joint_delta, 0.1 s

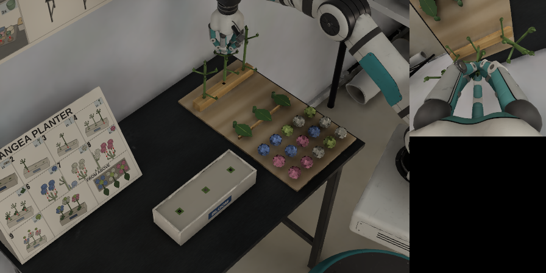R joints 19 56 56 0 69 -15, 730 -225 193, 0 0 -100, 100 -6 0, 3, tips 0 -9 146, 9 -3 147, 6 8 147, -5 8 147, -9 -3 147. Torso joints 672. Base. Camera 37 1121 1545, 32 -56 -76, -87 -49 0

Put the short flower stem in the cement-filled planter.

R499495504500501501497t500510494i484505489m490486490r510487489l516505490 B500500500
